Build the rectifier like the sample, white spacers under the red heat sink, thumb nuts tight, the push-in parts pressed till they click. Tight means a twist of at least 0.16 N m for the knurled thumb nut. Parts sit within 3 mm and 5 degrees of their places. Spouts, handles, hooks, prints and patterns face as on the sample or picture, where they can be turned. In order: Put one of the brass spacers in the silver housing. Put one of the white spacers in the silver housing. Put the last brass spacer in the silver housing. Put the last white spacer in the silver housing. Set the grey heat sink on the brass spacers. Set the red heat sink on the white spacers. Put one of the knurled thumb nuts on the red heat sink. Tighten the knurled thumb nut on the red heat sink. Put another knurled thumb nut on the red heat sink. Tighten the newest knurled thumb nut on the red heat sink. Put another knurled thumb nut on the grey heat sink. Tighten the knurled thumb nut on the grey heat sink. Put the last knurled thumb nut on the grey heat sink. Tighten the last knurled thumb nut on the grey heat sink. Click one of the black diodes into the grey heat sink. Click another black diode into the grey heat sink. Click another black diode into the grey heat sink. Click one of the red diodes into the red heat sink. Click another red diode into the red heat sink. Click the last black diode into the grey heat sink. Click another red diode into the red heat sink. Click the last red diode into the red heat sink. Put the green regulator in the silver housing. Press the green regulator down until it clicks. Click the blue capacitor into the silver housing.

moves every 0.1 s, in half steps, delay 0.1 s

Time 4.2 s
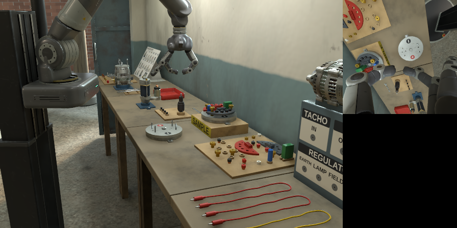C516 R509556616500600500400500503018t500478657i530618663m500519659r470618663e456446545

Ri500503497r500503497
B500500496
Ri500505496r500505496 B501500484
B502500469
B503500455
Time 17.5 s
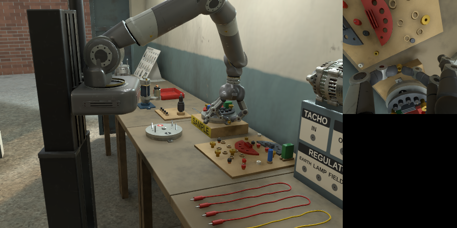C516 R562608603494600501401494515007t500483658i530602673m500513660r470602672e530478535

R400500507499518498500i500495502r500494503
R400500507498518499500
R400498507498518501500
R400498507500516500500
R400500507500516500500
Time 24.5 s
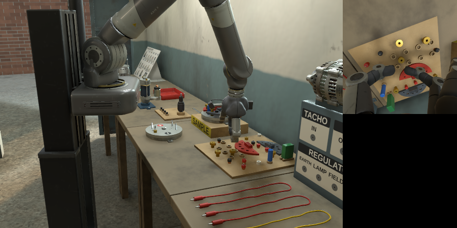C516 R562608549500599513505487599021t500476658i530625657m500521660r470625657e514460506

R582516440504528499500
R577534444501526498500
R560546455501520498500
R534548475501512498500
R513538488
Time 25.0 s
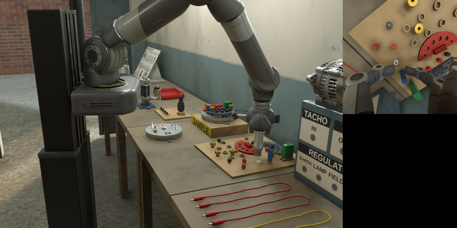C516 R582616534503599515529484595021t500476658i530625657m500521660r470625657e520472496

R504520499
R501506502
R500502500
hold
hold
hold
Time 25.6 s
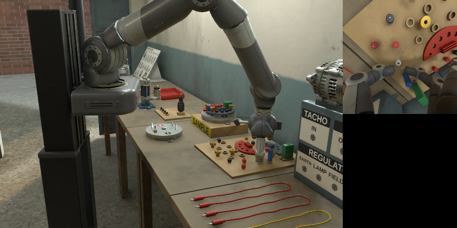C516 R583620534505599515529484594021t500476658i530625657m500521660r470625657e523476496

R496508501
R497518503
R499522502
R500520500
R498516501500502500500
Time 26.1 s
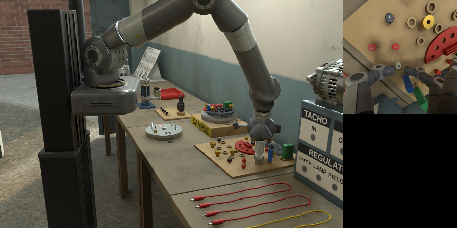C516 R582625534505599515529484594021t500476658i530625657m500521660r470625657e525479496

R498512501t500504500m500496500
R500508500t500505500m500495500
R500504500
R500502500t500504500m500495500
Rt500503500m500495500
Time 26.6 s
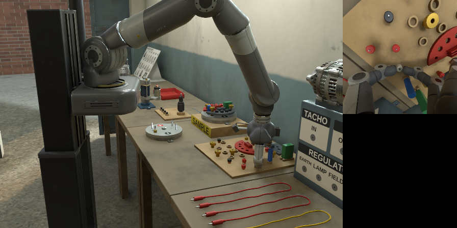C516 R582627534505599515530484594011t500481658i530625657m500516660r470625657e526480496

Rt500498500m500500501
Rt500500499i500498501m500498498r500499501
R500496500t500501498i500494505m500496497r500496504
R499476502i500493506r500494505
R494452508500504500500t500503499i500493505m500496499r500493506
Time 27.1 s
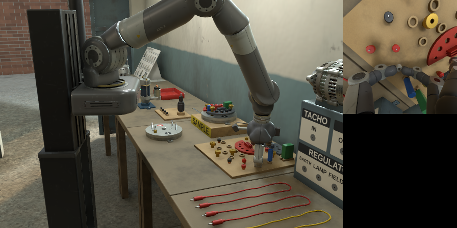C516 R582626534504599515530484594008t500481657i530621660m500513658r470623659e526480497

R478436525498512501500i500492506m500496499r500493505
R461432545498520501500t500504499i500492506m500495498r500492506
R448444564498528501500t500505498i500492505m500494497r500492506
R438460573497534503500i500492505m500493497r500492505
R435478576497534503500i500492505r500492505
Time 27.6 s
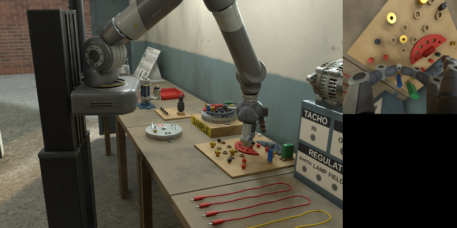C516 R573610545507599512547486587008t500482658i530609668m500513659r470612667e518464506

R436492578497534503500t500505498i500492505r500493504
R436498578497536505500i500492505r500492504
R436500578497536505500i500492504r500493504
R434500578497536503500r500494503
R434500578497536503500r500495502
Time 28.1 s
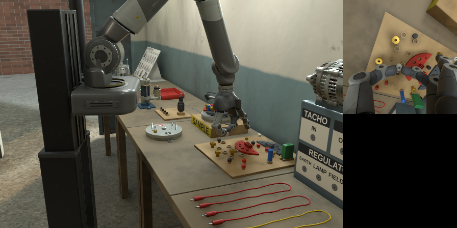C516 R554608567507600507574490566007t500482658i530598675m500512659r470600674e511453532

R434500578499534502500
R436498578499536502500i500498501r500497501
R435500576499536502500
R436500578499536502500
R436500578499536504500
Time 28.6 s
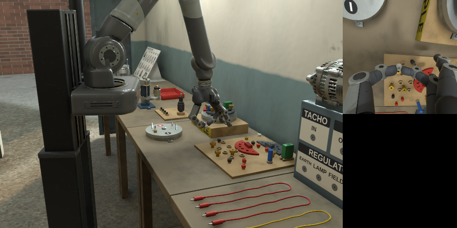C516 R536608589507600503593493536007t500482658i530595676m500512659r470595676e501450556

R436500578499534504500
R436500578499534504500
R434500578499536504500
R433500576499536504500e462506547
R436500578501534504500
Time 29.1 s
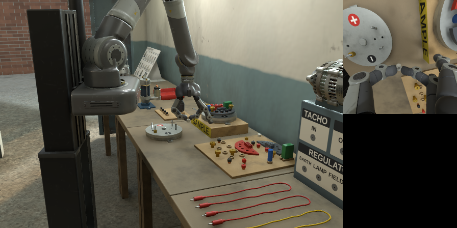C516 R517608611503600500600497502007t500482658i530594677m500512659r470595676e488451574

R437500577501534504500
R438504573501534504500
R450510557501526502500
R467516537502518501500
R487514519502510501500
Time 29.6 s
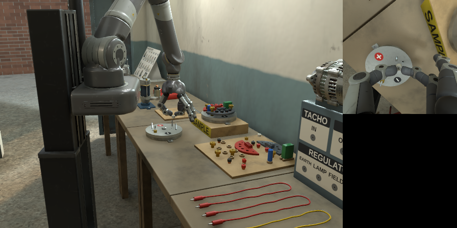C516 R502610629500600499596499473007t500482658i530594677m500512659r470595676e477454586

R497510503
hold
R500500500
hold
hold
R502504499
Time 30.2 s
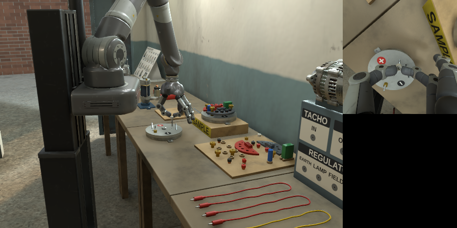C516 R501611631500600500595500470007t500482658i530594677m500512659r470595676e477456589

R502510499
R502512499
R501512498
R499514498
R500516500
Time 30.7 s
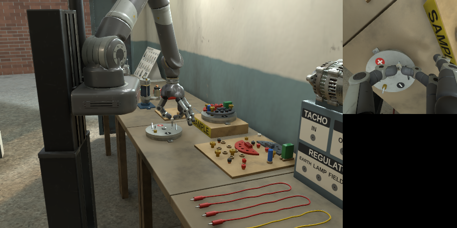C516 R501614631500600500595500470007t500482658i530594677m500512659r470595676e478458590

R501520502
R500520500
R500518500
R500514500
R500510500
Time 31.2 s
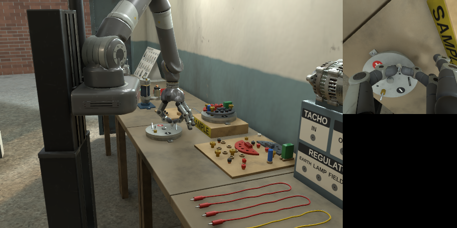C516 R501619631500600500595500470007t500482658i530594677m500512659r470595676e480461593

R500506500
R500504500
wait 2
Rt500503498m500496498
Rt500499500m500499500
Rt500498500m500502500
Rt500497500m500503500
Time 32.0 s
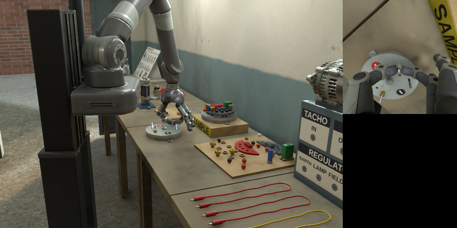C516 R501621631500600500595500470008t500481658i530594677m500512659r470595676e480462594

Rt500494500i500506497m500507500r500505497
R499498498t500496500i500517491m500507500r500516492
Ri500520489r500517491
Ri500518488m500503501r500520487
Ri500512491r500514490
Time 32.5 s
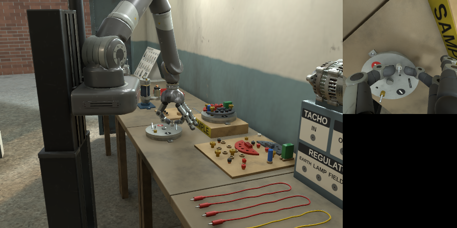C516 R501621631500600500595500470020t500477658i530612667m500520659r470610668e480462593

Ri500509492r500511491
Ri500510491r500506495
Rr500502498
R500486500i500508493r500505496
R500462500i500505496
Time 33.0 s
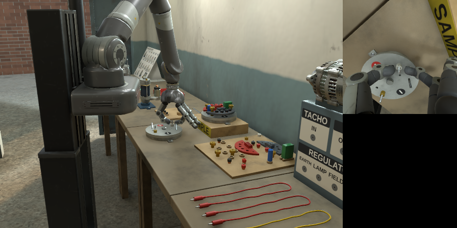C516 R501620631500600500595500470021t500476658i530620661m500521660r470621660e480462593

R513444494i500505496r500503497
R537436485499500498500i500501499
R565448474499502496500
R586470466497504497500i500501499
R597488461496504495500
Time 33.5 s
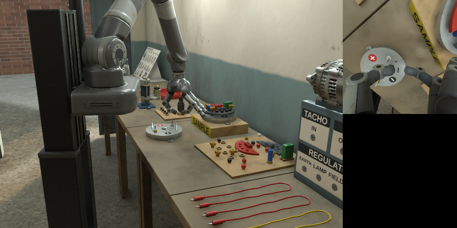C516 R511606626502600500595498469021t500476658i530623659m500521660r470624657e479454585

R601496459
R598500458498502494500
R598500458498504494500
R597500461498504494500
R599500460498502494500
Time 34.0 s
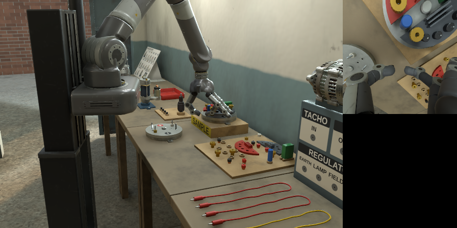C516 R539605615506600498594493466021t500476658i530623659m500521660r470624657e490456579

R599500460498502494500
R598500458498504494500
R599504460498504492500
R597510461498504492500
R593524462498502494500
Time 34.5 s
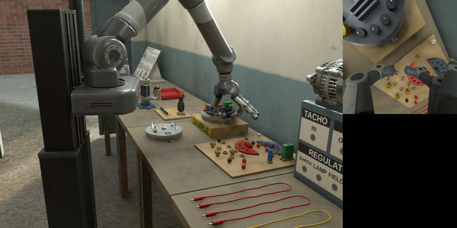C516 R567606604511599496592488464021t500476658i530623659m500521660r470625657e502462575

R587540464498502494500
R567552472
R535554485
R511542497
R502522499
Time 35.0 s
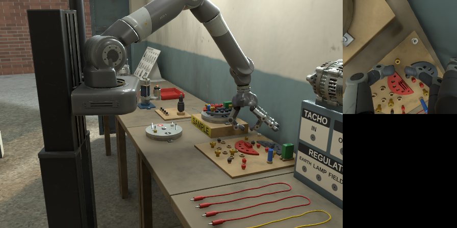C516 R585618597513599494592485462021t500476658i530623659m500521660r470625657e515475574

R498508501
R498502501
hold
hold
R500508500
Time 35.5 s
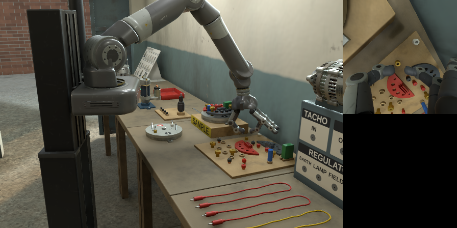C516 R585620597514599494591485463021t500476658i530623659m500521660r470625657e516477575

R500518500
R500522500499502498500
R501520502
R498518501
R500512500t500504500m500495500
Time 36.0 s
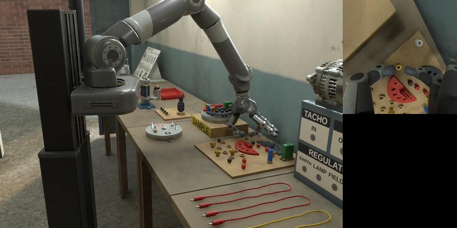C516 R585625597515599494591484462021t500476658i530623659m500521660r470625657e516480576

R500508500t500505500
Rt500505500m500495500
Rt500504500m500495500
Rt500503500m500495500
Rt500501500m500498500
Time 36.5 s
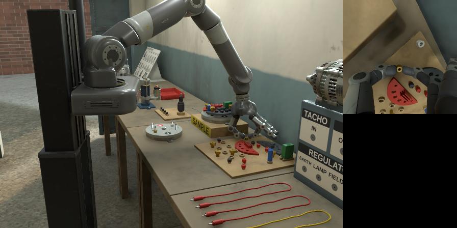C516 R585627597515599494591484462010t500481658i530623659m500515661r470625657e517482577

Rt500500499i500501499m500497498r500499501
R499498498t500502498i500498502m500495497r500494505
R496478499i500496504m500496497r500493506
R490454503t500503498i500495504m500496498r500492506
R469436509501504502500t500504498i500495504m500495498r500492506e471446488
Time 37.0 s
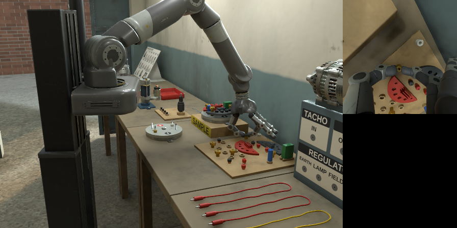C516 R584622597515599494591484462008t500482658i530619662m500513660r470618662e515478576

R442434515501508504500i500494504r500492506
R423444521502510506500t500505498i500492506m500493497r500492505
R409460525502510506500i500492506r500492505
R403476525502512506500i500492505m500492496r500492505
R401488525502512506500i500494504r500492505
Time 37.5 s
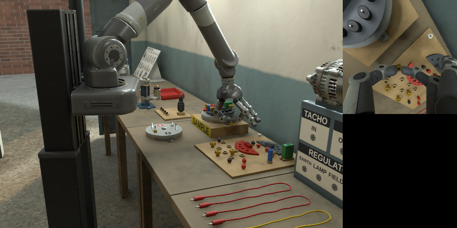C516 R565609602511599495588488454007t500482658i530610669m500513660r470607670e504464575

R401496525502512506500t500505497r500492505
R400500528502512508500i500495503r500493504
R399500526502512508500i500497502
R401500525504512505500
R399500526504514505500
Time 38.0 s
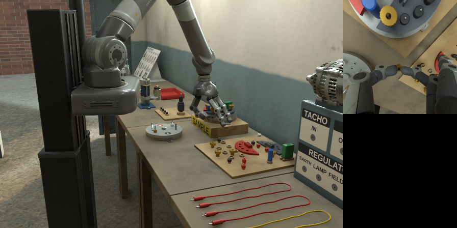C516 R537608609506600496582493443007t500482658i530603673m500513660r470598675e491456580

R402500527504514505500
R401502525504512505500i500501499r500499500
R407504524504510505500
R426510518502508506500
R453516512501506504500i500498501r500498500
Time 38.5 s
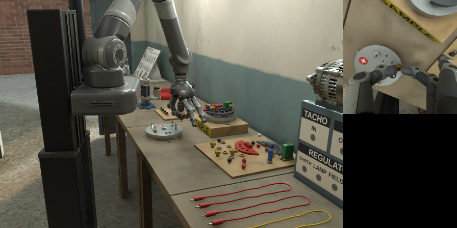C516 R510609616502600499575498434007t500482658i530604673m500513660r470596676e478452583

R479514506
R494508502i500497502
R500504500
hold
R500500500
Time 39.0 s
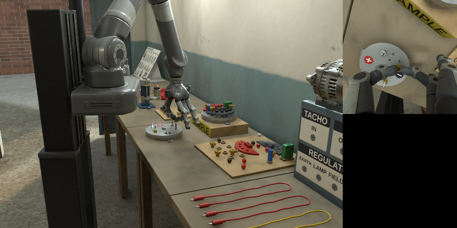C516 R505611618500600499574499433007t500482658i530601674m500513660r470594676e477453586

Ri500501499
hold
R500504500
R499510498i500498501
R499512498
R500512500
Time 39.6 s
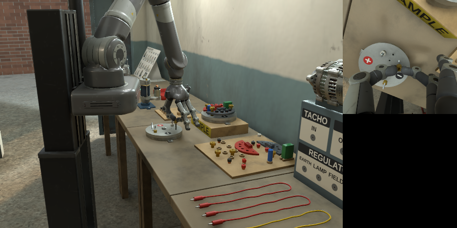C516 R505613618500600499574499433007t500482658i530601674m500513660r470594676e477454586

R500516500
R499520498
R500522500
R500522500
R500518500
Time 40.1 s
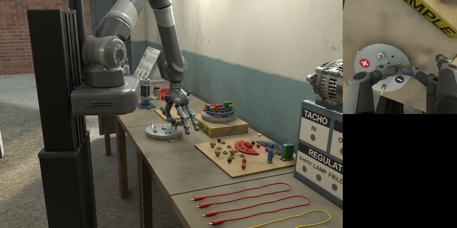C516 R505618618500600499574499433007t500482658i530600675m500513660r470594676e479457589

R500514500
R499510498
R500506500502500499500
R500502500
hold
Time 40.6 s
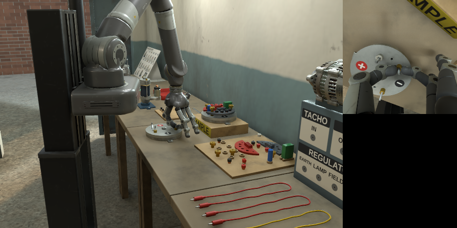C516 R505621618501600500574500433007t500482658i530600675m500513660r470594676e481460591

hold
Rt500504498i500499500m500494498
Rt500501499m500498499
Rt500499500i500501500m500501500
Rt500498500i500501500m500502500
Rt500496500m500504500
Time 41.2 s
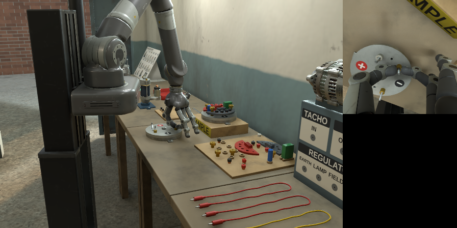C516 R505621618501600500574500433008t500482658i530600675m500513660r470594676e481460590

Rt500494500i500503498m500507500r500504498
Rt500496500i500513492m500507500r500515493
Ri500514491r500522488
Ri500514490r500519488
Ri500512491r500515489
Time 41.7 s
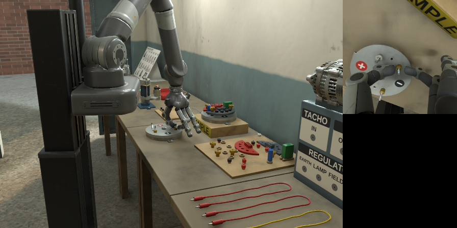C516 R505621618501600500574500433021t500477658i530611668m500521660r470611668e481460590

Ri500511491r500510492
Rr500507494
R500496500i500504496r500504497
R500474500
R500448500
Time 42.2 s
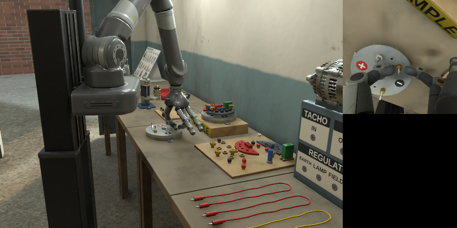C516 R505620618500600500574500433022t500476658i530623658m500521660r470625657e481460590

R506424498500502500500
R517412495501508498500
R542418494502516493500i500501500
R566432491503524491500
R583454490505530488500
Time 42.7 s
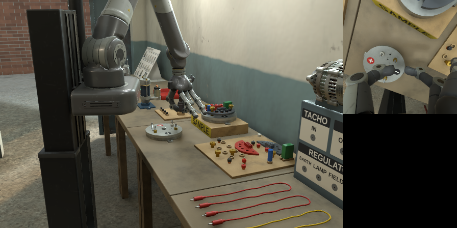C516 R514598616505600502565498424022t500476658i530625656m500521660r470625657e472446578

R589474490506534484500
R587488491503534482500
R585496491503532482500
R589500490503532482500
R588502488501532483500e506526534
